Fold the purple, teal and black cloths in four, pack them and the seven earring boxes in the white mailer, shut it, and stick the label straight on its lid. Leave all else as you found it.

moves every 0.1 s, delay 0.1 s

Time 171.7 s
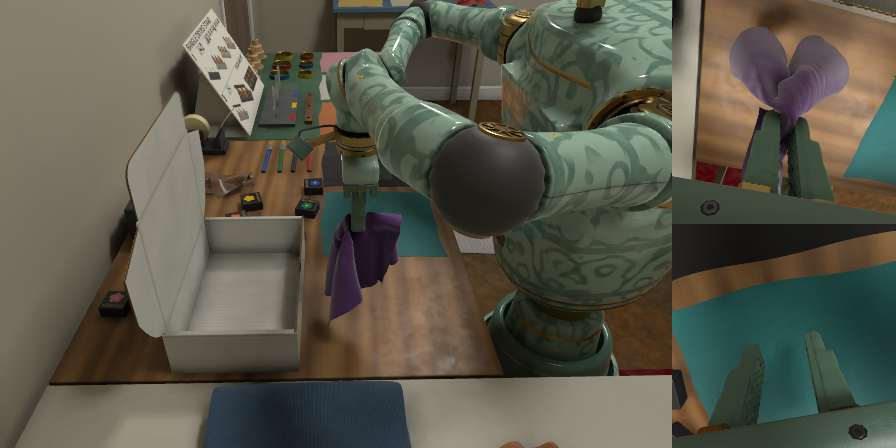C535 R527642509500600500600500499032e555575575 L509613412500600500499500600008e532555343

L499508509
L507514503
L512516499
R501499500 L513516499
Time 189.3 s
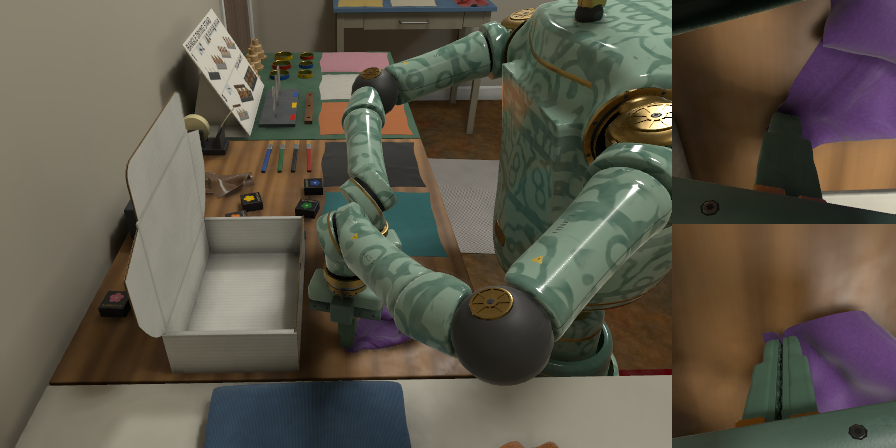C535 R514662423500600500598500521002e520592494 L504661397500600500597500475000e539592335

L501496500499500499510
L501490500499499499515
L501490500500494500500
L503495500500488501507
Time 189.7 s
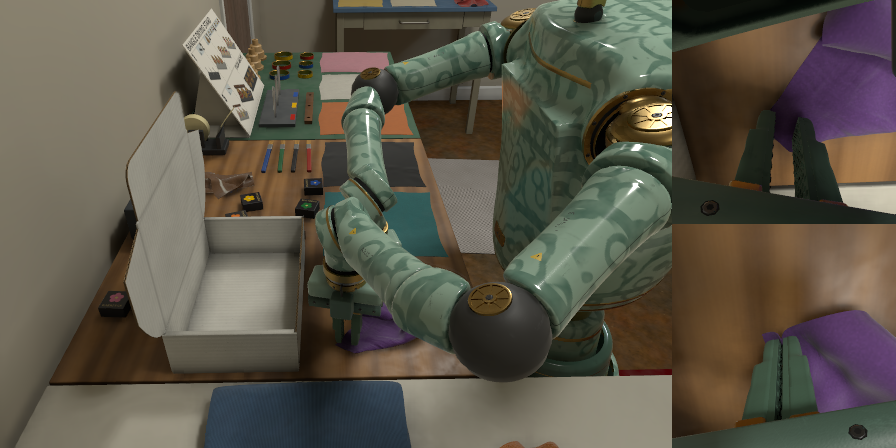C535 R514662423500600500598500521002e520592494 L504659397501600499597499476015e539591336

L503497500500485501500
L502497499500485500507
L503497499500486500500
L503498500500486500507
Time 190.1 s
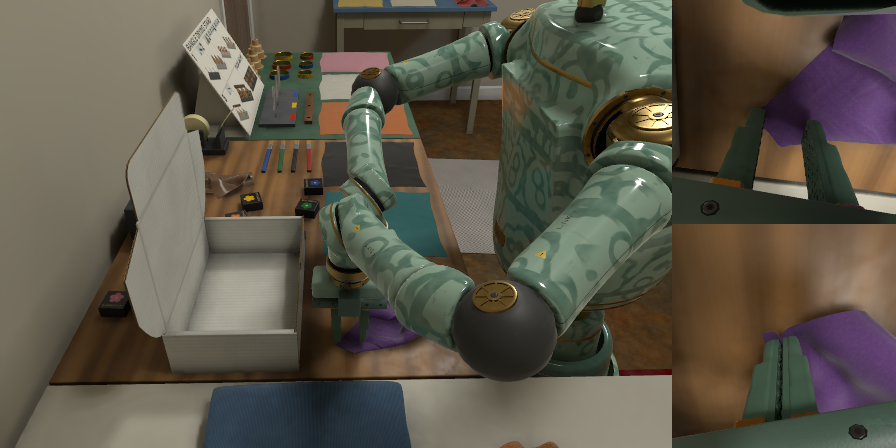C535 R514662423500600500598500521002e520592494 L506657397501600500600499498029e539589335

L503498500500485501500
L503497500500486501500
L502498500500492500500
hold
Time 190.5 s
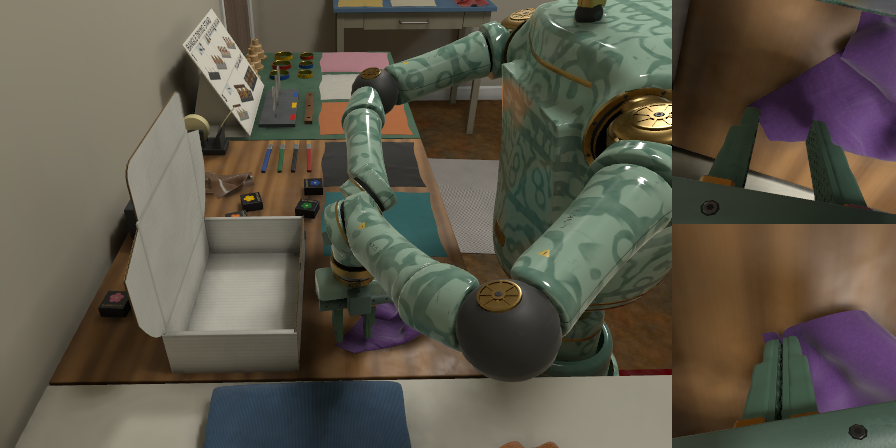C535 R514662423500600500598500521002e520592494 L507656397500600500598500519036e540588334

hold
L501502501
L502504502
L503505502
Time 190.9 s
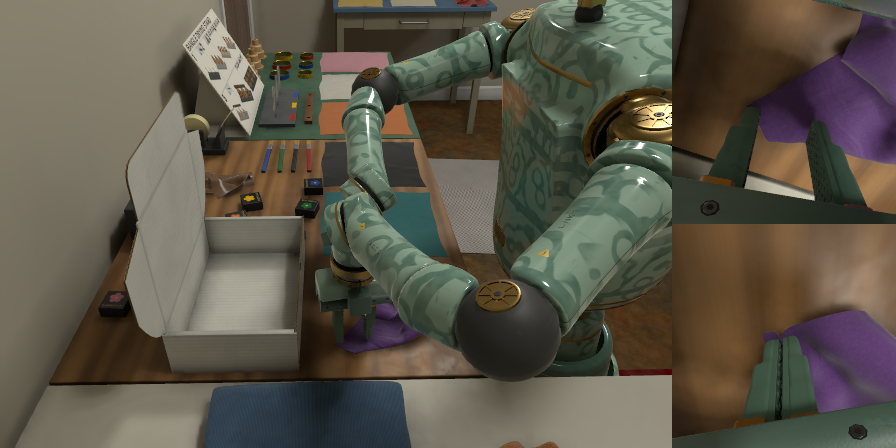C535 R514662423500600500598500521002e520592494 L507657397500600500598500519036e539588334

L502506501
L502505500
L501505500
L500505500
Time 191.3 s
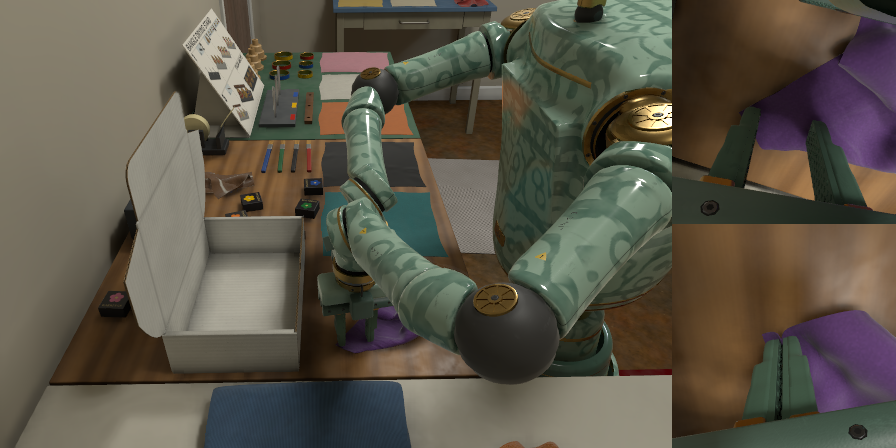C535 R514662423500600500598500521002e520592494 L508660397500600500598500519036e540590334

L500504500
L501504500
L501504500
L500504500
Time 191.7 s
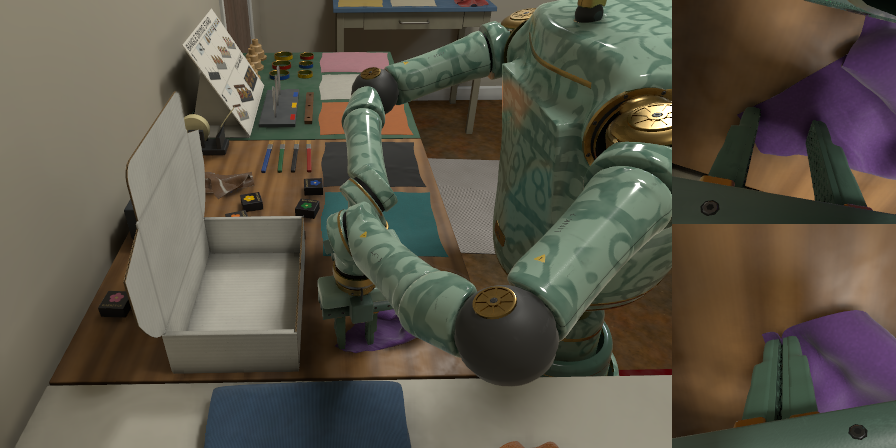C535 R514662423500600500598500521002e520592494 L508661397500600500598500519036e540591334

L501504500500500500495
hold
hold
L500504500
